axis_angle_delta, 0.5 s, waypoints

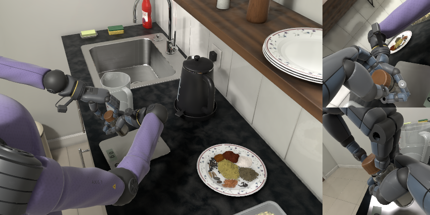R 501 -118 97, -56 55 -62, 71 70 -3, 0, tips 17 30 102, 26 38 103, 7 38 103. L 512 -130 165, 23 -29 -93, -40 84 -37, 30, tips 16 -10 106, 26 -56 107, 7 -56 107. Camera -152 -634 810, 72 34 -61, 42 -91 -1

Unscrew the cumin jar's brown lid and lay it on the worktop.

right position: 0.3 -0.1 0.1; rotation: 0.24 -0.24 -0.94 3.1; thumb: 0.1 1.6 -0.6; index: 0.0 -0.9 -0.5; middle: 0.0 -0.6 -0.3
left position: 0.2 0.4 0.0; rotation: -0.23 0.29 0.93 43.6; gripper: 1.4; thumb: 0.6 -3.1 -0.8; index: 0.0 2.2 -1.0; middle: 0.0 1.3 -0.5
